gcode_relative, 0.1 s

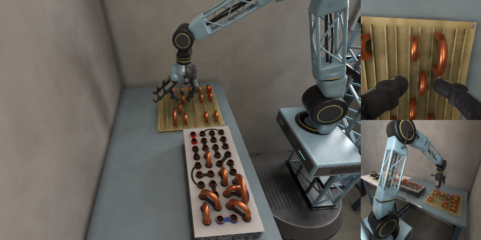R 654 -121 121, 7 1 -100, 100 1 7, 33, tips 0 -29 176, 30 122 160, 0 27 178, -30 124 157. Base. Camera 684 685 694, -1 -75 -66, -100 6 -5

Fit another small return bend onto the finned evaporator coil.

G91 G1 X3.0 Y-11.2 Z-11.3 A0.0 B0.0 C0.0 S33.6
